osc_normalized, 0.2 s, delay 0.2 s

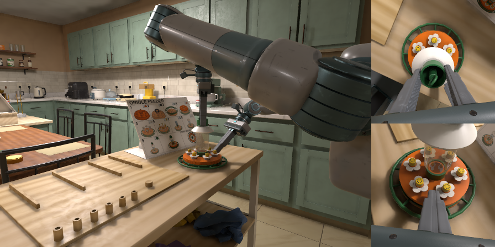R 639 -31 869, 15 70 -70, 98 -20 0, 0. L 654 42 1002, 0 1 -100, 83 -55 0, 46. Base. Camera -90 626 1154, 82 -55 -17, -56 -83 0

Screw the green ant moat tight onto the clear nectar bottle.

[0.000, 0.000, 0.000, 0.000, 0.000, 0.000, 1.00, 0.006, 0.002, 0.000, -0.004, 0.002, -0.633, 0.34, 0.000, 0.000, 0.000]
